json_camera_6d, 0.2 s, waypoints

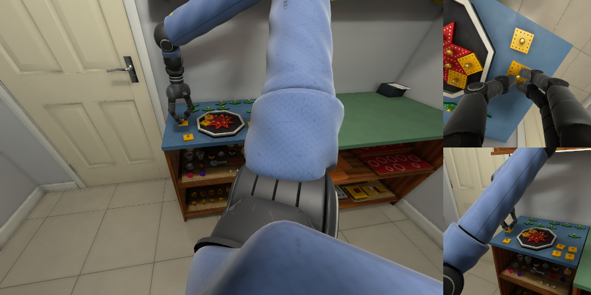R -199 -153 833, -1 77 63, -86 31 -40, 3, tips 0 -14 176, 15 14 179, -15 9 177. Base. Head -64 39. Camera 1271, 0 -77 -63
{"arm": {"position": [-0.199, -0.153, 0.833], "rotation": [0.504, 0.553, -0.664, -0.864, 0.312, -0.395], "gripper": 0.003, "thumb": [0.000, -0.014, 0.176], "index": [0.015, 0.014, 0.179], "middle": [-0.015, 0.009, 0.177]}, "base": [0.000, 0.000, 0.000], "head": [-1.112, 0.680]}

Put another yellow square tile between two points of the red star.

{"arm": {"position": [-0.150, -0.154, 0.834], "rotation": [0.519, 0.546, -0.658, -0.855, 0.321, -0.407], "gripper": 0.000, "thumb": [0.000, -0.012, 0.175], "index": [0.015, 0.010, 0.178], "middle": [-0.015, 0.009, 0.177]}, "base": [0.000, 0.000, 0.000], "head": [-1.111, 0.680]}
